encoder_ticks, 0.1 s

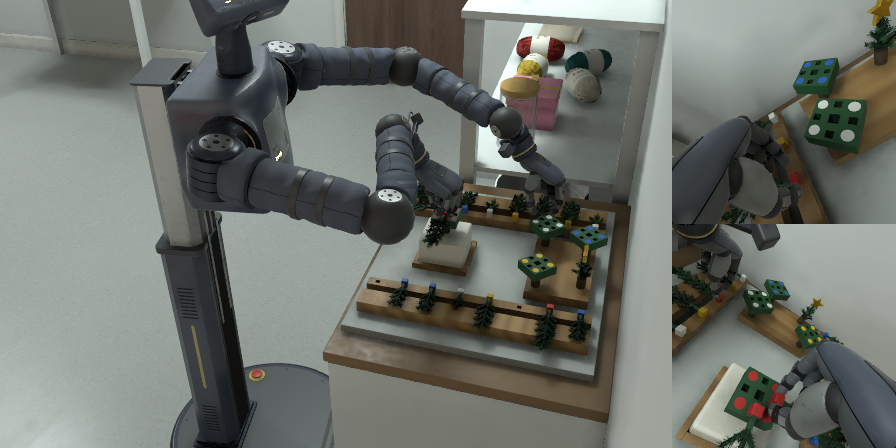R joints 83 15 -91 114 46 -99 108, 470 27 154, 2 7 -100, 98 -19 1, 3, tips 16 33 124, 16 56 125, 7 45 63, -10 43 56, -22 42 51. L joints 76 37 -88 76 64 -46 41, 683 173 77, -2 -14 -99, -99 15 0, 12, tips 15 -28 125, 15 -67 125, 6 -44 75, -10 -40 66, -22 -39 59. Torso joints 727. Base. Camera 559 -1404 1100, -19 81 -56, 98 19 -5
2990,2219,1015,3348,2568,920,3281,3,16,33,124,16,56,125,7,45,63,-10,43,56,-22,42,51,2910,2469,1048,2909,2773,1524,2513,12,15,-28,125,15,-67,125,6,-44,75,-10,-40,66,-22,-39,59,727,0,0,2048

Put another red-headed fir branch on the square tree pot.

2990,2218,1015,3348,2568,920,3281,4,16,31,124,16,58,126,7,45,63,-11,43,55,-21,41,51,2895,2464,1047,2896,2766,1537,2511,7,15,-33,124,15,-63,125,6,-44,75,-10,-40,66,-22,-39,59,727,0,0,2048
